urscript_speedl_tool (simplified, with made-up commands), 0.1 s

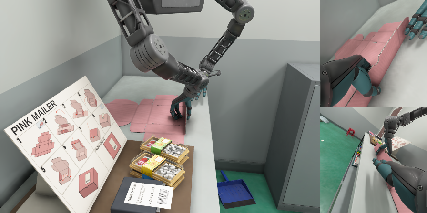R 236 549 1353, -9 98 -16, -44 -19 -88, 29, tips 55 104 75, 27 143 96, 4 153 102, -18 145 98. L 119 542 1115, 12 99 -8, 82 -15 -55, 29, tips 16 -20 124, 20 -60 122, 4 -68 122, -13 -67 121. Base. Camera 1358, 1 40 92, 100 -1 0

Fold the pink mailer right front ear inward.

right: speedl(in_tool([-0.117, -0.113, -0.023, 0.20, 0.07, -0.38]), a=5)
right: rq_move(177)
right: set_thumb([0.000, 0.000, 0.000])
right: set_index([0.000, 0.000, 0.000])
right: set_middle([0.000, 0.000, 0.000])
right: set_ring([0.000, 0.000, 0.000])
left: speedl(in_tool([0.000, 0.000, 0.000, 0.00, 0.00, 0.00]), a=5)
left: rq_move(154)
left: set_thumb([0.000, 0.000, 0.000])
left: set_index([0.000, 0.000, 0.000])
left: set_middle([0.000, 0.000, 0.000])
left: set_ring([0.000, 0.000, 0.000])
set_base([0.000, 0.000, 0.00])
